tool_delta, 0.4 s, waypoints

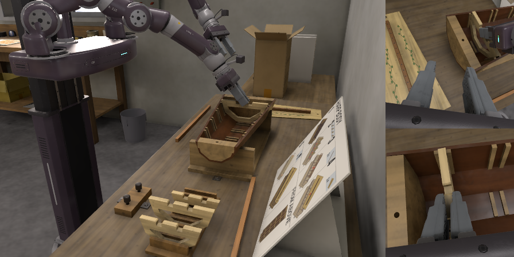R 179 385 1133, 59 78 -22, -35 0 -94, 10. L 138 248 1354, 46 69 -56, -78 0 -63, 40. Base. Camera 516, -1 40 92, 100 2 0

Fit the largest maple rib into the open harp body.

R498500503500500500490 B500500500
